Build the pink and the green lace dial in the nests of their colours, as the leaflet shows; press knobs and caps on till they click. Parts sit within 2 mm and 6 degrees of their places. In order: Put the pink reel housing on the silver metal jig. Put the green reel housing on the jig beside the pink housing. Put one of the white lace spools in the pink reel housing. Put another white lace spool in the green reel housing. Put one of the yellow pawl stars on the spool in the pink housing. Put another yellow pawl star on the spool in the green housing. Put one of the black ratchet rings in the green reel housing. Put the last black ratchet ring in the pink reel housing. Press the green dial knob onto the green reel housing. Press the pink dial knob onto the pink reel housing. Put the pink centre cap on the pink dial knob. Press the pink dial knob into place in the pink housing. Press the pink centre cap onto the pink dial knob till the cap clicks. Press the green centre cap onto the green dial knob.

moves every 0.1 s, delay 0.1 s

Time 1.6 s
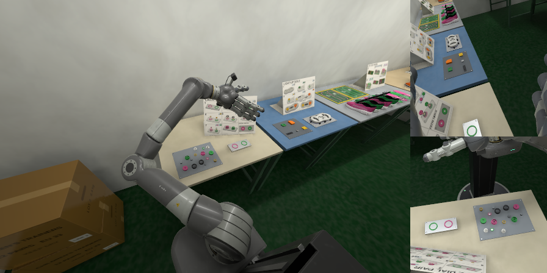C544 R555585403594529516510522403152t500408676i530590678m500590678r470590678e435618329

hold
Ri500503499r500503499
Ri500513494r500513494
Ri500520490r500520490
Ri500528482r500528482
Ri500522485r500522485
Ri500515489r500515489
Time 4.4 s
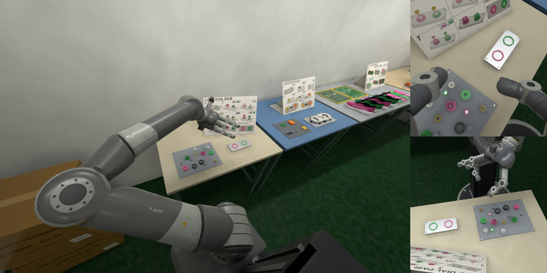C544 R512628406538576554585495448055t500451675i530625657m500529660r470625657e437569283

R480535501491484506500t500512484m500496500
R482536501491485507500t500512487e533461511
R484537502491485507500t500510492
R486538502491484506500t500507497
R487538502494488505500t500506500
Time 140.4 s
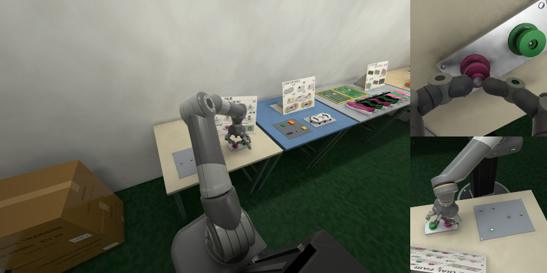C544 R556683423512599501597489479010t500481658i530598675m500515660r470598675e494567355

hold
hold
hold
Rt500501499m500497498
Rt500500499m500499500
Rt500498500m500502500
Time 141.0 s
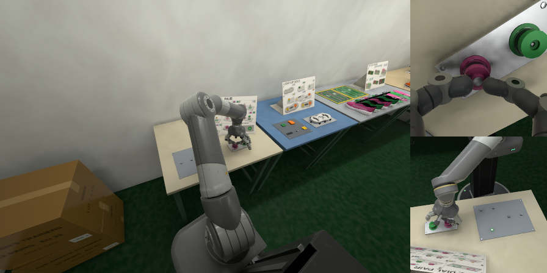C544 R556684423512599501597489479010t500481658i530599674m500515660r470599674e494567355

Rt500497500m500503500
Rm500503500
Rt500499500i500508496m500503500r500508496
Ri500515491r500517490
Ri500516490r500519488
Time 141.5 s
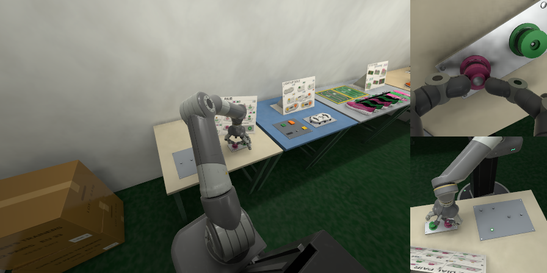C544 R556684423512599501597489479016t500479658i530602672m500518661r470602672e494567355

Ri500516489r500516489
R500499500i500512491r500511492
R500498500500501501500i500509493r500507495
R501496500500502505500
R501496500500502507500r500501499
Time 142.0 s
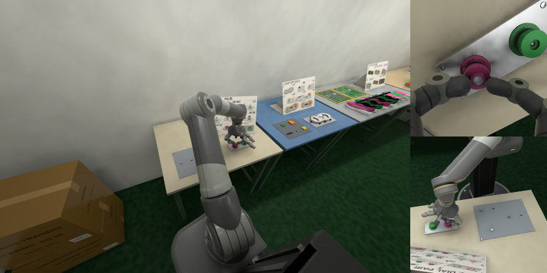C544 R556683423511599501597489478017t500479658i530622659m500519661r470623658e494567355

R502497500499502508500i500501499r500502498
R501497500499501506500
R501498500500500503500
hold
R499500500
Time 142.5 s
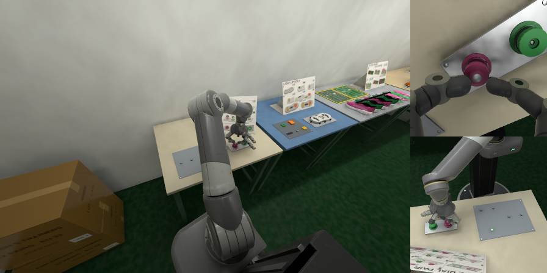C544 R556682423500600500597500476017t500479658i530624657m500519661r470623659e501566356

hold
Rt500505500m500494500r500502498
hold
Rt500505500
Rt500504500m500494500
Rt500504500m500494500
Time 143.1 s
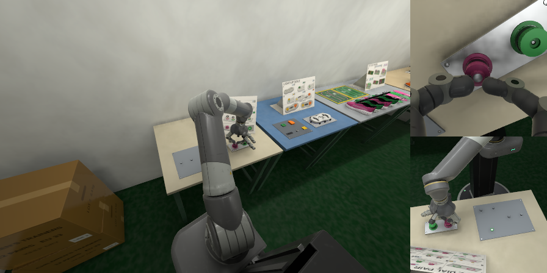C544 R556682423500600500597500476007t500484658i530624657m500513661r470622659e501566356

Rt500504500m500494500
Rt500504499m500496499
Rt500505499
R500502500t500500499m500498499
R500504500t500501499i500497503m500496498r500500499
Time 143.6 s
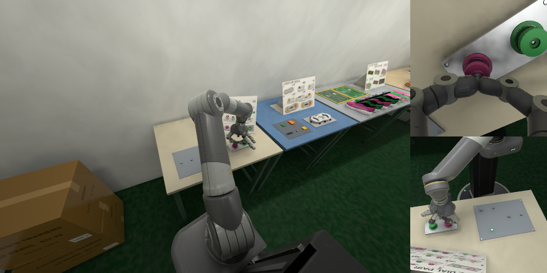C544 R556682423500600500597500476000t500488658i530624657m500508661r470622659e501566356

R500506500i500493506r500498502
R500507500i500493506m500496498r500497502
R500508500t500502499m500495498r500499501
R500511500t500504498i500494504m500493497r500498502
R500511499i500492506m500492496r500497502
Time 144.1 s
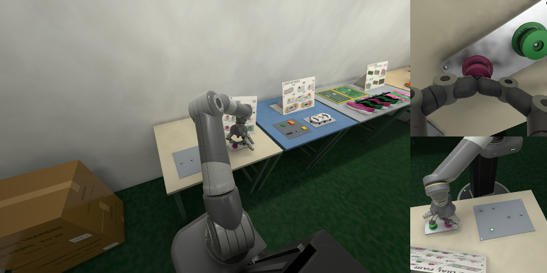C544 R556684424500600501597500476000t500487656i530617664m500506658r470616664e502567357

Ri500492506m500493497r500495504
R501503499i500492505m500493498r500494504
R501492499i500492505r500493505
R500487499t500504499i500494504
R500490499i500493504r500495503
